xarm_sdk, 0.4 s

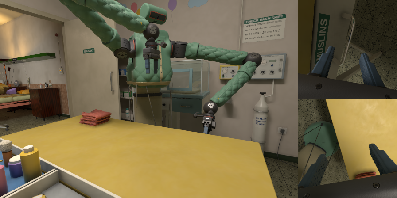R 495 -100 1162, 0 0 -100, 74 -67 0, 80. L 577 197 764, 47 -45 -76, -57 50 -65, 49. Base. Camera 1330 -298 1143, -97 20 -16, 21 98 -2
right.set_servo_cartesian([494.8, -99.9, 1162.5, 179.8, 0.0, 48.1])
right.set_gripper_position(615)
left.set_servo_cartesian([576.8, 197.2, 763.9, -139.5, -1.2, -131.9])
left.set_gripper_position(375)
base.move(0.0, 0.0, 0.0)

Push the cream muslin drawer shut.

right.set_servo_cartesian([495.3, -100.1, 1162.4, 179.8, 0.0, 48.1])
left.set_servo_cartesian([547.7, 227.9, 811.6, -143.1, -1.2, -131.8])
left.set_gripper_position(523)
